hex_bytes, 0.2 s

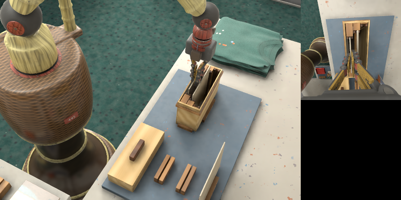R 165 942 882, -1 100 0, 89 1 -46, 3. Camera 1116, 0 77 64, 100 0 0

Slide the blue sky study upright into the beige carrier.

80280177C7FB80580ADDF
